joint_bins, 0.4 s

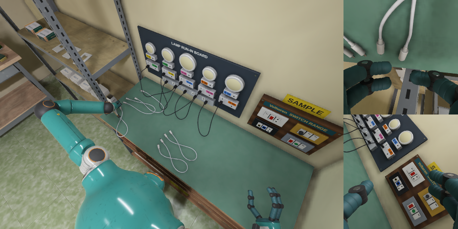R joints 50 130 -87 131 68 66 44, 381 -367 259, 80 60 7, 27 -46 85, 79, tips 0 -48 146, 12 47 147, -12 48 147. L joints 79 114 -98 117 44 -51 40, 380 625 43, 31 52 -80, -95 25 -20, 22, tips 0 20 130, 12 -19 130, -12 -19 130. Torso joints 434. Base. Camera 104 -205 1024, 40 39 -83, 61 -79 -7

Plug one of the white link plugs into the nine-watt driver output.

128 128 128 128 128 128 128 161 128 128 128 128 128 128 128 128 128 120 115 124 115 117 138 139 27 128 126 127 128 130 127 128 129 128 128 128 128 128
